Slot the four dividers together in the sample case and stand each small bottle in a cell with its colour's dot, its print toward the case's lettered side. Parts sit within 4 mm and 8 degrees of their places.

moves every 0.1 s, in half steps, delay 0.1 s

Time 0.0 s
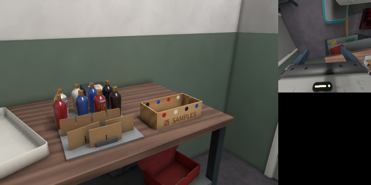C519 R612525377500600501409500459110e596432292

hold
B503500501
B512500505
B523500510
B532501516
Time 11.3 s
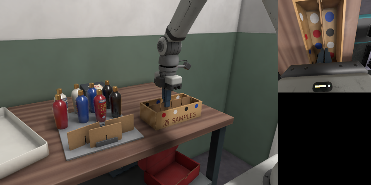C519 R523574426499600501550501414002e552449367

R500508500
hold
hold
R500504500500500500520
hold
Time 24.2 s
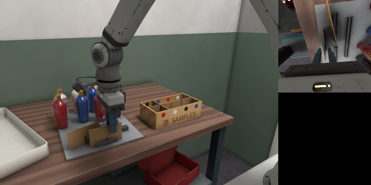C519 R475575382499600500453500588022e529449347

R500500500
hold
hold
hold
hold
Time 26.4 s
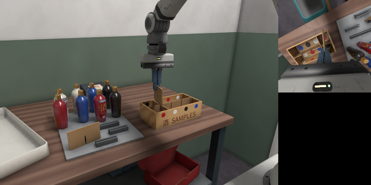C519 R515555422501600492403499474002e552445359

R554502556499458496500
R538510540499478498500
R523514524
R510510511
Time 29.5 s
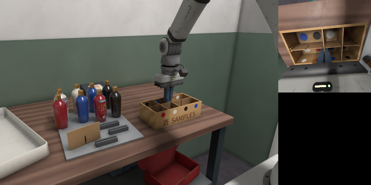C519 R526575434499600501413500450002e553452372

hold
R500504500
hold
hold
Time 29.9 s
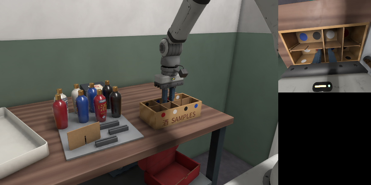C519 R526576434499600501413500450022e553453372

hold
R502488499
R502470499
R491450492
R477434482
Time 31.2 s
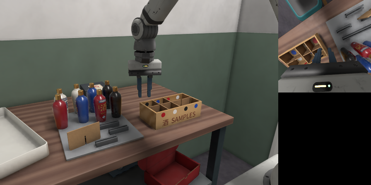C519 R499559413500600500400500495022e546445355

R415500431500570500500
R413502434498568501500
R413502434499564503500
R415504433499560503500
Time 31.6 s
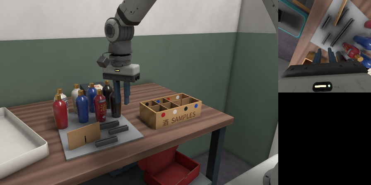C519 R480560398500600500410500545022e537446350

R419506438498550501500
R430510445500538500500
R447514458500524500500
R464516474
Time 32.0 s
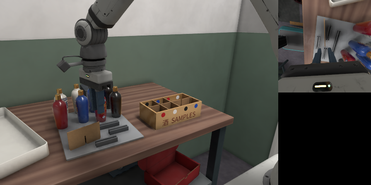C519 R463561385500600500433500574022e528450345

R481514487
hold
R499500498
hold
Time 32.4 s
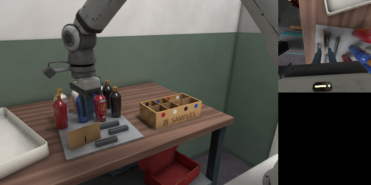C519 R458564381500600500436500577022e524452345

hold
R503514501
R503530501501498502500
R503540501
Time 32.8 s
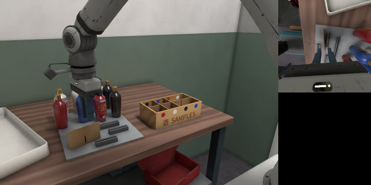C519 R458566381500600500436500577022e524452345

R503540501
R502534499
R500524500
R500512500500500500500
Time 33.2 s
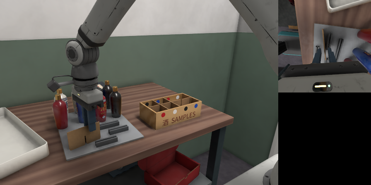C519 R458574381499600500435499576022e521455347

R500504500
hold
R500498500500500500478
R500500500
hold
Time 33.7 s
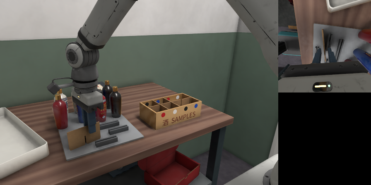C519 R458574381499600500435499576022e520456347

hold
hold
hold
hold
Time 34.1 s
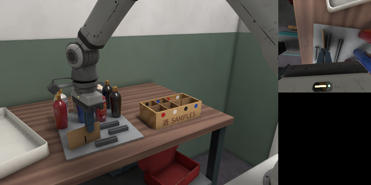C519 R458575381499600500435499576002e520456347

hold
R502480499
R503458501
R513440508
R528434522500498500500
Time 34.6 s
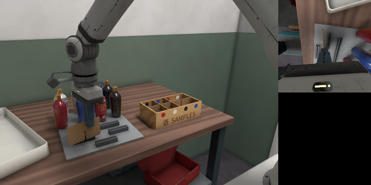C519 R459569381499600500435499576002e522454346

R553446542498486501500
R575464556498474501500
R586480565498464501500
R589486568498456501500
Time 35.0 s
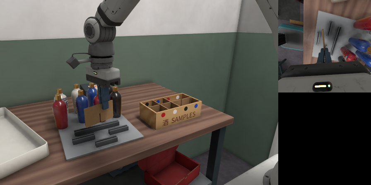C519 R471559391498600499426499567002e532448347

R589490568498450501500
R589492566496446501500
R589492566496444501500
R589492568498440501500
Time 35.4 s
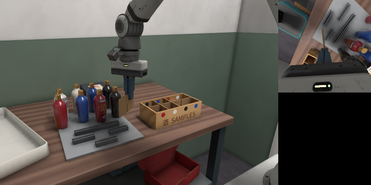C519 R490557405497600496406499535002e542445352

R589494566497440499500
R589494566496440499500
R587494568496442499500
R587492568497446499500
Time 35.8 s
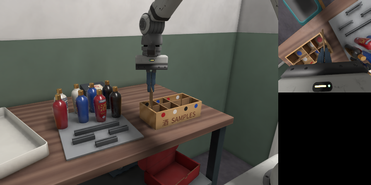C519 R509555420499600493400498492002e550445358

R589492566497450497500
R589494566497454497500
R580500560497464499500
R567504550499474498500
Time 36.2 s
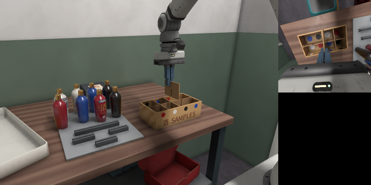C519 R528554434503600491409499458002e556447365

R547510535
R528514522502496499500
R511512509
R503504501
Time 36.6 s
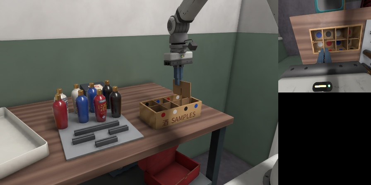C519 R537556441504600491413499450002e559450371

R500500500500500500500
hold
hold
R500504500
R500510500
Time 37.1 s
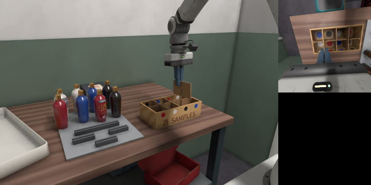C519 R537557441504600491413499450002e559450371

R500514500
R500514500
R499510503
R497508503
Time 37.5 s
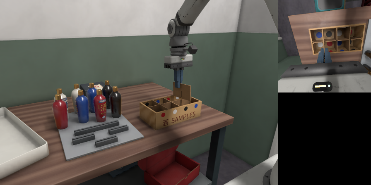C519 R537559441504600491413499450002e559451372

R498506501505500503500
R501510497510500505500
R503516497513500508500
R503518497511500507500
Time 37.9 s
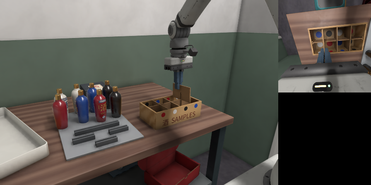C519 R537561441503600495413500450002e559451372

R501528497508500504500
R499540498
R500544500
R500538500
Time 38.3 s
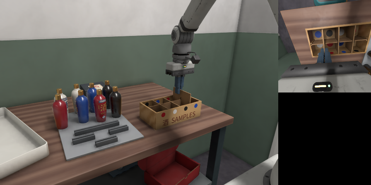C519 R537566441499600500413500450002e560450371

R500538500
R500534500
R500528500
R500520500
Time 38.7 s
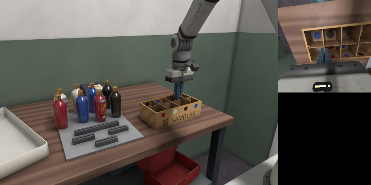C519 R538573441500600500413500450002e559453375

R500514500
hold
hold
hold
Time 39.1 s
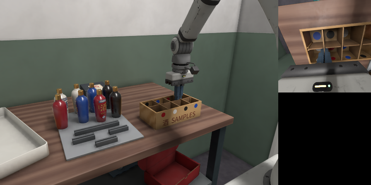C519 R538575441500600500413500450002e558454376

R500504500500500500520
hold
hold
hold
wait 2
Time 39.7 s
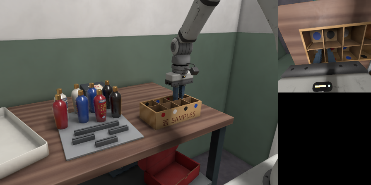C519 R538576441500600500413500450022e558454376

R498490501
R500472500
R491452497500506500500
R472438492500520500500
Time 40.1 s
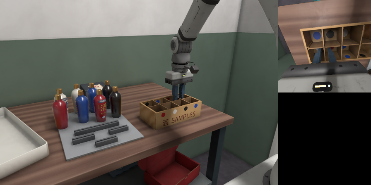C519 R537573441500600500413500450022e559453375

R446436488500540500518
R424444485500562500500
R410456481500580500500
R405466480501592502500
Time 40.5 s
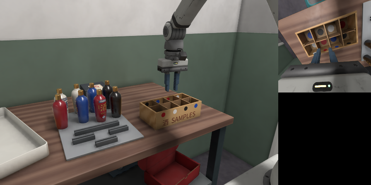C519 R527560438500600500403500477032e556449368

R405470480501596502500
R408472482498598501500
R408474482498598501500
R408474482500598500500
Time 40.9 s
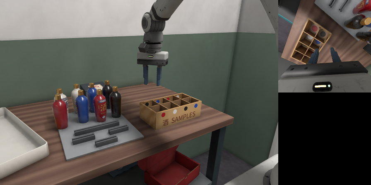C519 R507553434499600500410499544040e548449365

R407472480501594502500
R407474480501588502500
R414478482500576500500
R424486485500558500500
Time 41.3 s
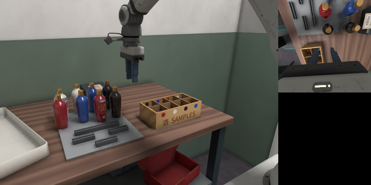C519 R487548430499600500459499591040e540452363

R441496487501540502500
R461506491501526502500
R479508494500514500500
R491504499
